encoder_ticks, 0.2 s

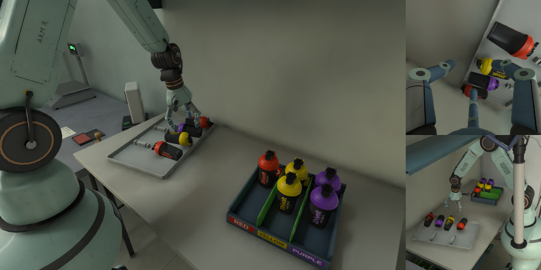R joints -8 22 117 -13 26 -77, 468 44 135, 18 -6 -98, -10 99 -8, 76, tips 0 -46 146, 40 23 146, -40 23 146. Torso joints 315. Base. Camera -32 -512 516, 62 59 -51, 67 -74 -5
1957,2302,3384,1901,2348,1168,76,0,-46,146,40,23,146,-40,23,146,315,0,0,2048

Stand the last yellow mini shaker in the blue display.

1908,2334,3380,1886,2306,1137,77,0,-46,147,40,23,146,-40,23,146,315,0,0,2048
